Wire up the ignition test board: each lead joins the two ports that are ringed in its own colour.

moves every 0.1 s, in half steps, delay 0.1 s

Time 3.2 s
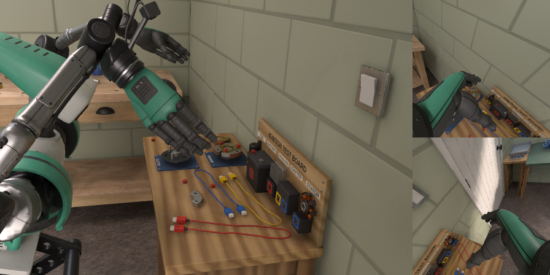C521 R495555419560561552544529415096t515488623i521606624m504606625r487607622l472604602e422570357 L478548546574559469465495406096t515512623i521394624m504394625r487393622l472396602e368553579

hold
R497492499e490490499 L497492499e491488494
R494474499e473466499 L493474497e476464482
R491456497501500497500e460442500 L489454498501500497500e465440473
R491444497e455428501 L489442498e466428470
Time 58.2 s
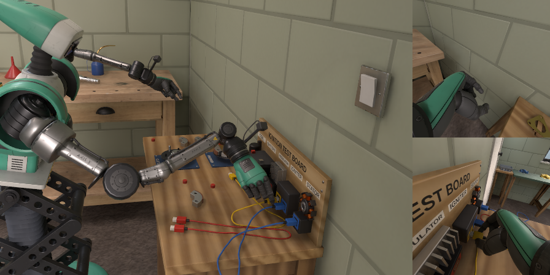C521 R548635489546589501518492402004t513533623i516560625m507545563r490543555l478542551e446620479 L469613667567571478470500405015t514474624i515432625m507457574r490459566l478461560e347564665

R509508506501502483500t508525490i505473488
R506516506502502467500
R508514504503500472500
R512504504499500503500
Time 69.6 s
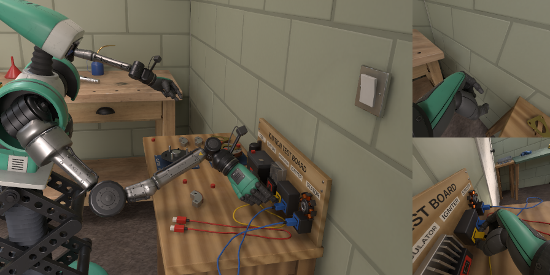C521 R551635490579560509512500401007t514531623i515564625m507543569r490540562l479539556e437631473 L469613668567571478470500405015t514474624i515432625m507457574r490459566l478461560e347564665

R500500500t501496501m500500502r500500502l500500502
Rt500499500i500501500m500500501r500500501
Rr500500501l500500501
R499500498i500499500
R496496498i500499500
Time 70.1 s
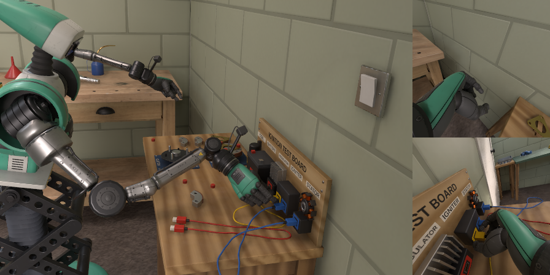C521 R551635490579560510512500401016t515525625i515569625m507543573r490540566l479539559e437631473 L470613668567571478470500405015t514474624i515432625m507457574r490459566l478461560e347564665

R486478497
R474462498t500503500i500498500
R461454514499500503500t500505500i500495500
R449458536498500508500t500505500
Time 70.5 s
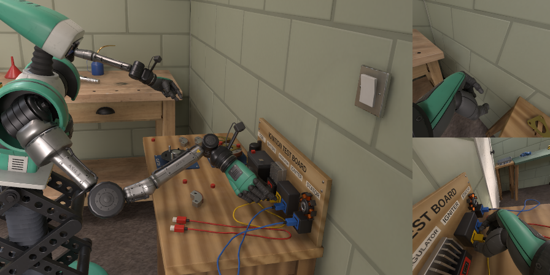C521 R548631490579560510512500401015t515526624i515568625m507543574r490540566l479539559e436631471 L470613668567571478470499405015t514474624i515432625m507457574r490459566l478461560e347564665

R443468562499498513500t500505500i500495500
R439478579497498514500t499504500i500495500e508500533
R440486588497498514500t499504500i500495500e510498541
R443492591498498516500t500504500i501495500e509498549
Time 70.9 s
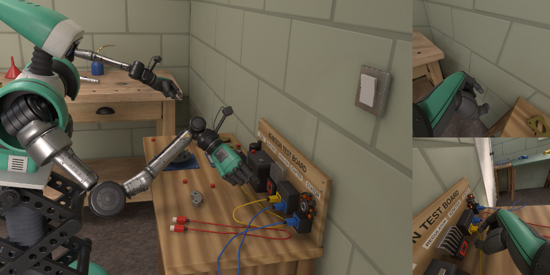C521 R536624501574566510513499401006t515532624i515562625m507543574r490540566l479539559e436632476 L470613668567571478470500405015t514474624i515432625m507457574r490459566l478461560e347564665

R445500591498496516500t500505500i500495500e509498557
R448502592498496516500t501507498i501493498r500500499e505496559
R449510594498498516500t500502500i500498500r500500501e503496563
R453518591497498514500r500500501e494502574
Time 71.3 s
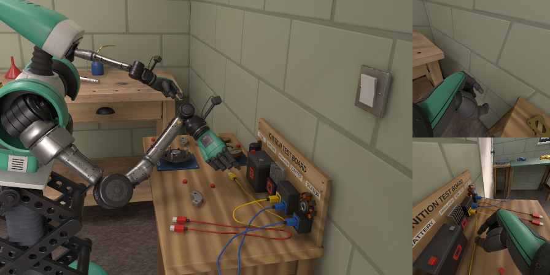C521 R524624520567574510515500401000t515538624i516556625m507543574r490540566l479539559e438631487 L470613668567571478470500405015t514474624i515432625m507457574r490459566l478461560e347564665

R464526579497498514500e480508575
R475530564497498514500e478508568
R488530544498498511500r500500499
R497532524498498508500
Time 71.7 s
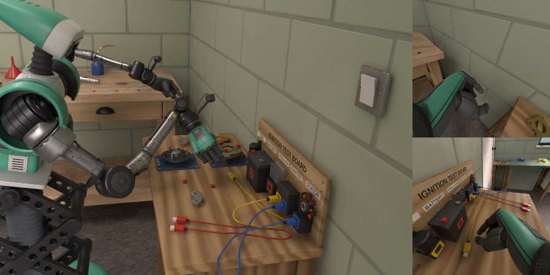C521 R516629538559580509517499401000t515538624i516556626m507543574r490540567l479539560e435632502 L470613668567571478470500405015t514474624i515432625m507457574r490459566l478461560e347564665

R501518509501498504500
hold
hold
hold
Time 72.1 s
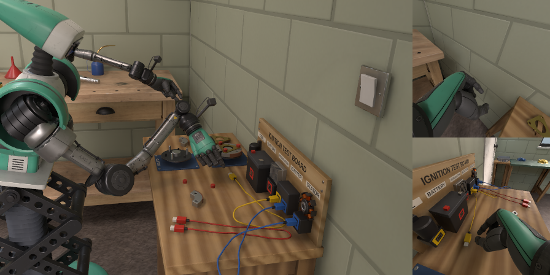C521 R515634541555583509518499402000t515538624i516556626m507543574r490540566l479539560e434633504 L470613668567571478470500405015t514474624i515432625m507457574r490459566l478461560e347564665

hold
R516502502e512490497
R529506504500502500500e522478497
R539508505e524474503
R545510506500502500500e519474511
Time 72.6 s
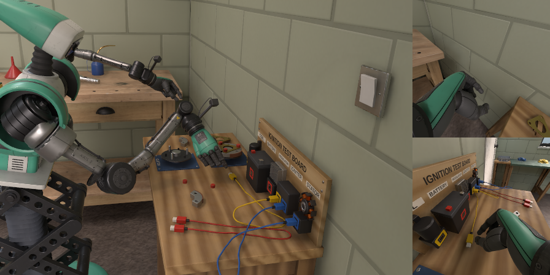C521 R518634541555583509517499401000t515538624i516556626m507543574r490540566l479539560e436630504 L469613668567571478470500405015t514474624i515432625m507457574r490459566l478461560e347564665

R545518506500504500500e519474511
R539524505e518474505
R528528503502502499500e511484502
R518526502502502499500e503492505
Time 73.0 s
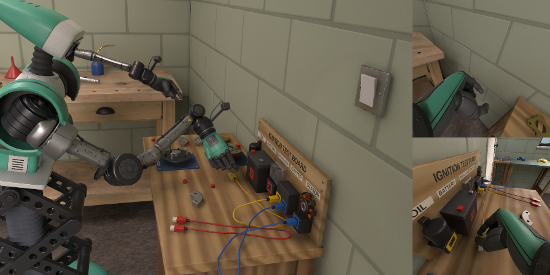C521 R528638542555583507515499401000t515538624i516556626m507543574r490540566l479539560e441625506 L470613668567571478470499405015t514474624i515432625m507457574r490459566l478461560e347564665

R507524503e501498502
R500516500500502500500e504498495
R487508494e502506482
R476502489e496514476
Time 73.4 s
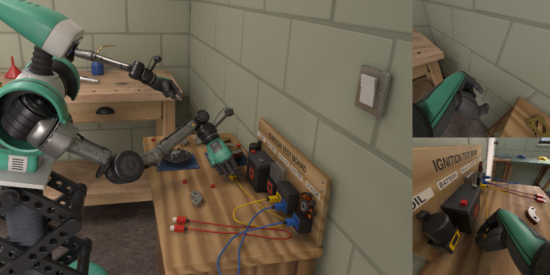C521 R530643543556583507513500401000t515538624i516556626m507543574r490540566l479539560e441623506 L470613668567571478470500405015t514474624i515432625m507457574r490459566l478461560e347564665

R468498488e491520475
R466500489500500500500
R471500488
R479498490
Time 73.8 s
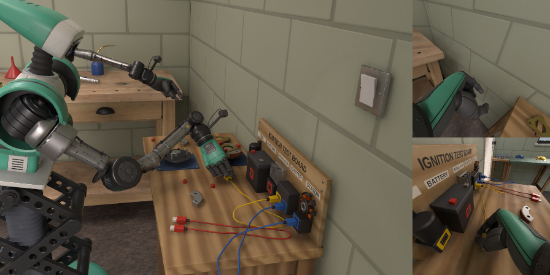C521 R524643541556583507513500401000t515538624i516556626m507543574r490540566l479539560e440627501 L470613668567571478470500405015t514474624i515432625m507457574r490459566l478461560e347564665

R492492496
R500484500t500498500i500503500
R503472501t500492500i499508500
R500466500500496500500t500489500i499512500
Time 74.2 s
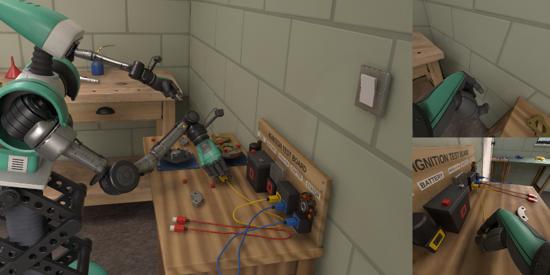C521 R522642539556583507513499401000t515537625i516556626m507543574r490540566l479539560e439628500 L470613668567571478470499405015t514474624i515432625m507457574r490459566l478461560e347564665

R497472495501480497500
R495484489501462497500
R496492483502448496500t500498500
R497492481504438495500t500499500e481522400
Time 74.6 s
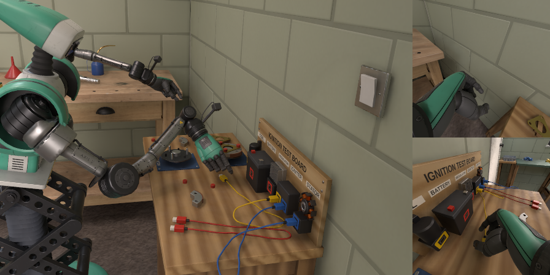C521 R521637539555582515527499404013t515527624i515567626m507543574r490540566l479539560e439630494 L470613668567571478470499405015t514474624i515432625m507457574r490459566l478461560e347564665

R497492478504434495500
R501494476504432495500
R503496476504432495500
R504496478505432497500
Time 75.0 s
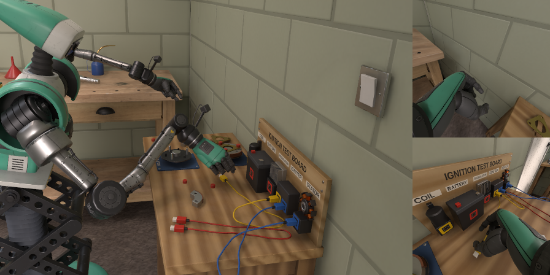C521 R521635535545580541568500426015t515526624i515568626m507543574r490540566l479539560e434633473 L470613668567571478470499405015t514474624i515432625m507457574r490459566l478461560e347564665

R504498478505432497500e479476411
R507500478506432498500
R509500477507432500500
R509500477509434499500
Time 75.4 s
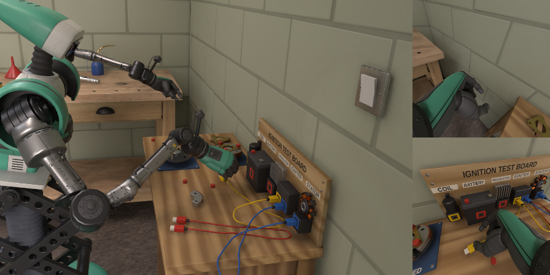C521 R521635532521578559595499468015t515526624i515568626m507543574r490540566l479539560e430629455 L470613668567571478470500405015t514474624i515432625m507457574r490459566l478461560e347564665

R510500479509436499500
R512500482507440500500
R511500488506452501500
R506502494504464499500
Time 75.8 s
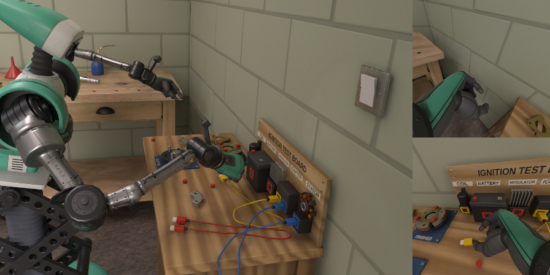C521 R521635528491575566599500514015t515526624i515568626m507543574r490540566l479539560e432623449 L469613668567571478470500405015t514474624i515432625m507457574r490459566l478461560e347564665

R503500498503478501500
hold
hold
hold
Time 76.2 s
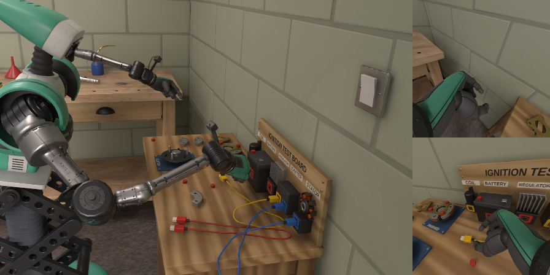C521 R522635527479573565595500532015t515526624i515568626m507543574r490540566l479539560e435622452 L470613668567571478470500405015t514474624i515432625m507457574r490459566l478461560e347564665

R496508512499498498500
R492516524499496498500
R489524534500494500500
R490528535500492500500
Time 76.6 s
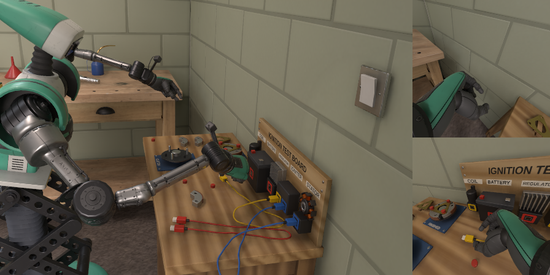C521 R521637530478574564594499533015t515526624i515568626m507543574r490540566l479539560e435622453 L470613668567571478470500405015t514474624i515432625m507457574r490459566l478461560e347564665

R493530529500492500500
R494528521500492500500
R495522511500494500500
R496516505500494500500t500503500i500497500
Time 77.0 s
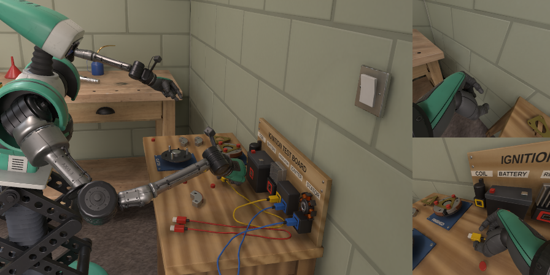C521 R519643536474574563592499538015t515526624i515568626m507543574r490540566l479539560e436625457 L470613668567571478470499405015t514474624i515432625m507457574r490459566l478461560e347564665

R499508503t500506500i500494500
R500504500
Rt499505500i500494500
Rt499505500i501494500
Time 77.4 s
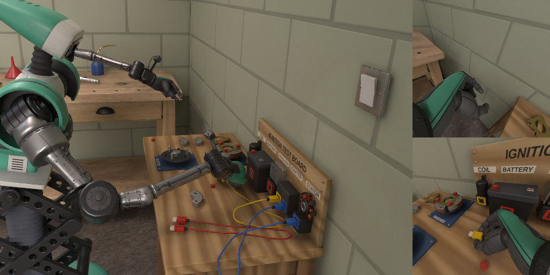C521 R519645537473573562591499541009t516530625i515564626m507543574r490540566l479539560e436625458 L469613668567571478470500405015t514474624i515432625m507457574r490459566l478461560e347564665

Rt499505500i501493500
Rt499506498i501493498
Rt500515495i502484494m500500498r500500498l500500498
Rt501525489i504475488m500500497r500500497l501500497
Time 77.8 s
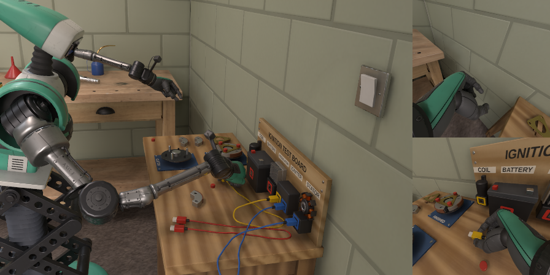C521 R519645536473573562591499541005t516532625i516561627m507543574r490540566l479539560e436625458 L469613668567571478470500405015t514474624i515432625m507457574r490459566l478461560e347564665

R500500500t502530487i505472486m500500497
R500488500t502530487m500500497r500500497l501501497
R502476499499504498500t503530487i503471486m500500497r500500497
R502474499499518498500t503523492i502478491m500500497l500500498
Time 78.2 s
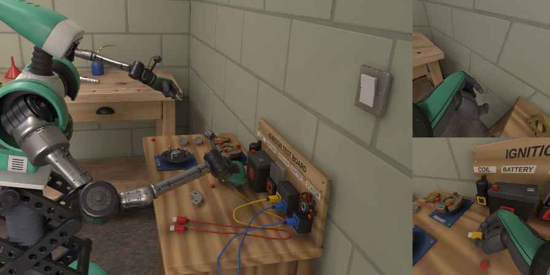C521 R519644537472573562591500541003t515533624i518560626m507543570r490540563l479539556e436625458 L470613668567571478470499405015t514474624i515432625m507457574r490459566l478461560e347564665

R498478501500534500500t503514496i501486495m500500497r500500497l500500498
R497480507502548499500m500500497l500500498
R498478511502556499500t503517495i503485495m500500497r500501497l500501498
R497480517502558499500t503520493i503482493m500500497l500501498
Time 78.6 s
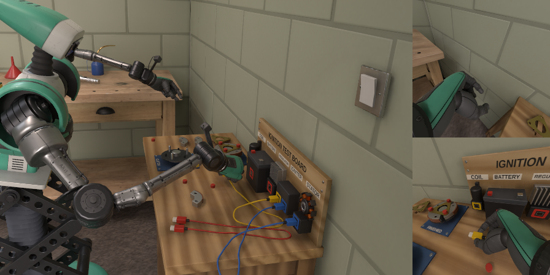C521 R520639537488574566598499520005t515532625i516560626m507543567r490540559l479540554e433625454 L470613668567571478470500405015t514474624i515432625m507457574r490459566l478461560e347564665

R500482522500560500500t503523492i504479492
R501486526500562500500t503525490i504476490m500501498r500501499l500501499
R502488528501562497500t503528488i504473488l500501499
R503494527501562497500t504530487i503470486m500501499r499501499
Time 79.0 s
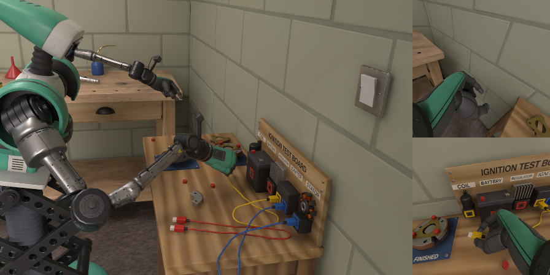C521 R520636541517573566597498477004t516533624i518560626m507544564r490541557l478541552e431631458 L470613668567571478470500405015t514474624i515432625m507457574r490459566l478461560e347564665

R504498528500562500500i505471486r499501499
R507500529500562500500t505529487
R510502529497562499500r500501499e521498597
R512504526497562499500e531480587
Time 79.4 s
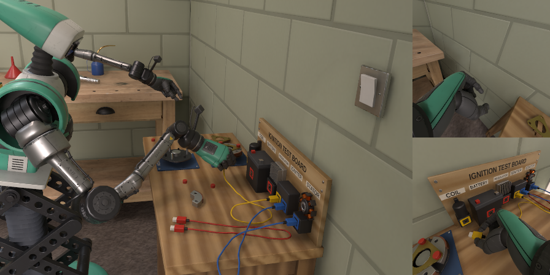C521 R523635547548572550574497433004t516534624i516560626m507545563r490542556l478542551e433636481 L470613668567571478470500405015t514474624i515432625m507457574r490459566l478461560e347564665

R514504522498560501500e536466584
R514504517498558501500e529466587
R512502514497554499500e520466588
R507502510497546499500t503522492i504477491e511468574
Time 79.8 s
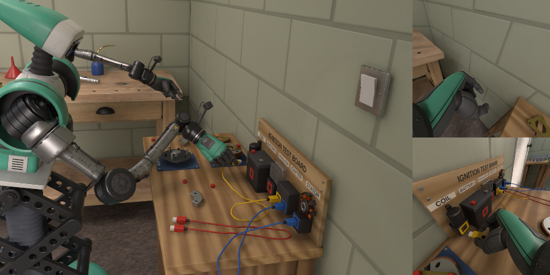C521 R526635550563572528543497410004t517534624i516560626m507545563r490543556l478542551e438631494 L470613668567571478470500405015t514474624i515432625m507457574r490459566l478461560e347564665

R504500507500534500500t502513496i502485495m500501499
R502500503500518500500
hold
hold
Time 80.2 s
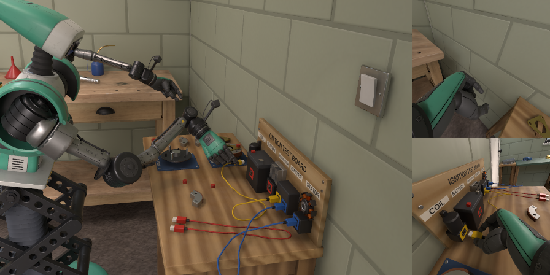C521 R527636551568572510519496402005t517533624i515560626m507545562r490543556l478542551e440625506 L470613668567571478470500405015t514474624i515432625m507457574r490459566l478461560e347564665

R500498500500500500500
hold
R500498500
R507498503494500499500
R512496504490500499500e513480506
R515496504492500498500e517476503
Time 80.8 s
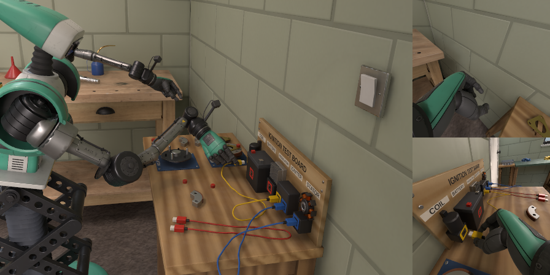C521 R528635551569572509519494402005t517533624i515560626m507546562r490543556l478542551e440624507 L470613668567571478470500405015t514474624i515432625m507457574r490459566l478461560e347564665

R516498502497500499500e513480501
R511500502e510486501
R508498502e510488501
R508500502t500514496m500499501e509488499
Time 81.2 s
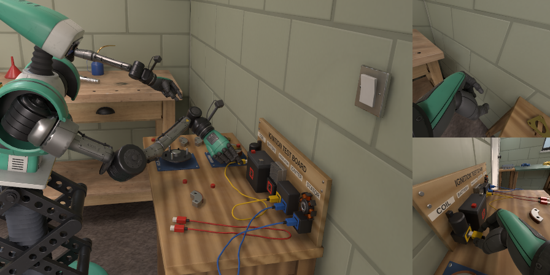C521 R531635552569572506519490402005t517533625i515560626m507546562r490543556l478542551e443620508 L470613668567571478470500405015t514474624i515432625m507457574r490459566l478461560e347564665

Re506488498
R503500501
Rt501517494i503482493
Rt503520493i504479492
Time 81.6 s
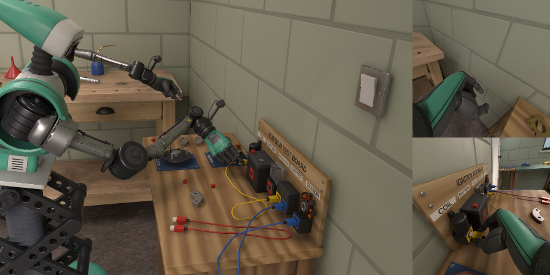C521 R532635552569572506518490402005t516533625i515560626m507545563r490543556l478542551e444618507 L469613668567571478470500405015t514474624i515432625m507457574r490459566l478461560e347564665

Rt503523491i505477490
Rt503527489i505473488
R504502502501502494500t503529488i501469485
R506504506502504492500t505524490i494475488
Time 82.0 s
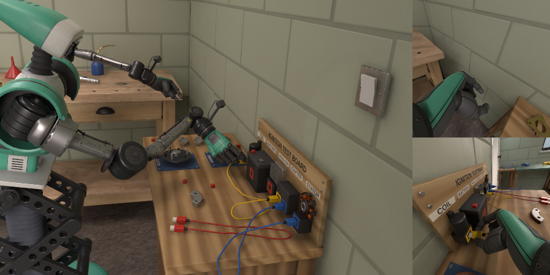C521 R532635552569572506518491402001t512536623i526559626m507545563r490543556l478542551e444618507 L469613667567571478470500405015t514474624i515432625m507457574r490459566l478461560e347564665

R506502506501504497500t507516495i499481492m500501499
R508498504498504508500t508518494i502479492e511476517
R511496505498504518500t509521493i503476490e518460519
R512496504496504519500t509524491i503473488m500500501e516454521
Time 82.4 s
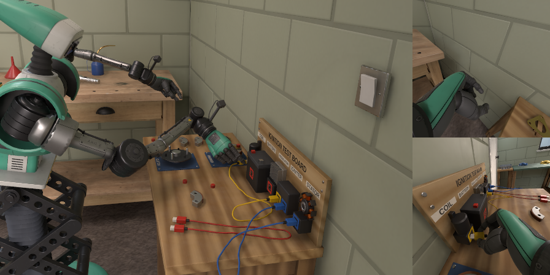C521 R533635553570572504515490402003t508535623i517560626m507545562r490543556l478542551e445616510 L469613668567571478470500405015t514474624i515432625m507457574r490459566l478461560e347564665

R511500505499504506500t510526489i503471486e511470509
R507508503502502489500t512528488i506470485e506492494
R507518503504500473500e498518482
R507518503505500468500t512526489e493524483
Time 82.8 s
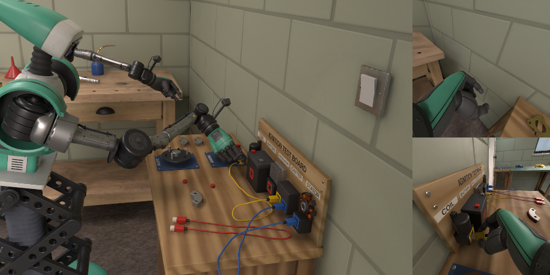C521 R533635553567574501512490401002t506536623i517560626m507545563r490543556l478542551e447611511 L469613667567571478470500405015t514474624i515432625m507457574r490459566l478461560e347564665

R508510504501500494500e502500499
R516494506498498526500e512458518
R517486508494498542500e516432535
R517488508496498541500t515524491e512426540
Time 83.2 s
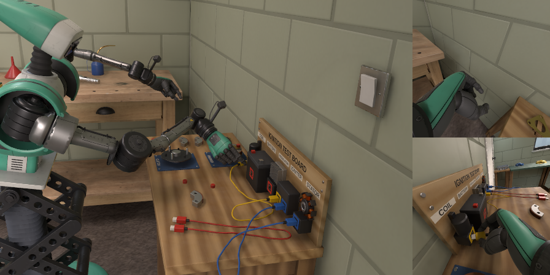C521 R534634552567574501512490401000t504538622i516561626m507546563r490543556l478542551e449606511 L469612667568571478470500405015t514474624i515432625m507457574r490459566l478461560e347564665

R510500508499498510500e511464509
R504514507503498476500e507510474
R501528504506498455500e502538463
R502526506507498457500t518523491e497538473
